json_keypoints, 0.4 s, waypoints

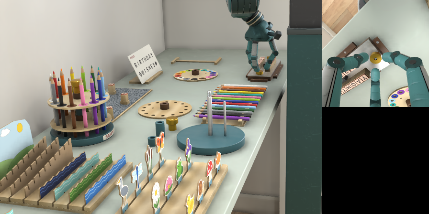R 49 -188 50, 0 0 -100, 95 32 0, 31, tips 0 -24 153, 21 12 152, -21 12 152. Base. Camera -179 1640 515, 30 -90 -31, -95 -29 -6
{"arm": {"points": [49.3, -188.6, 169.5, 24.5, -196.1, 49.6, 73.2, -179.9, 49.5], "thumb": [0.0, -23.9, 152.6], "index": [21.0, 12.1, 152.3], "middle": [-20.6, 11.9, 152.2]}, "base": [0.0, 0.0, 0.000]}

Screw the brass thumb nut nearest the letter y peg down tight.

{"arm": {"points": [49.4, -187.3, 160.3, 27.2, -200.5, 40.3, 70.9, -173.4, 40.3], "thumb": [0.0, -23.7, 152.3], "index": [20.7, 11.7, 152.3], "middle": [-20.5, 11.9, 152.2]}}
